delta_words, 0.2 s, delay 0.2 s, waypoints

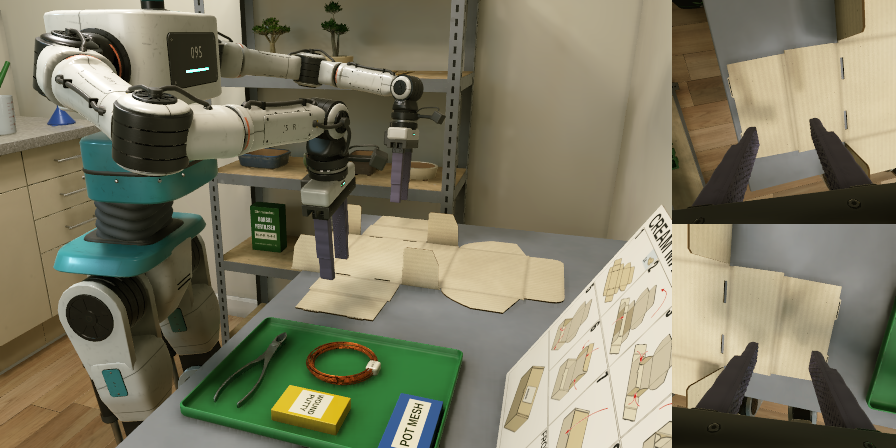R -5 379 917, 5 99 15, -35 16 -92, 60. L 153 379 1334, -6 99 -16, -35 -17 -92, 60. Base. Camera 454, 0 32 95, 100 1 0

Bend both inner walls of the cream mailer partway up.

R right 2 down 37 near 30 tipnear 4 tipleft 2 L right 24 down 38 away 25 tipaway 4 tipright 2 close 1
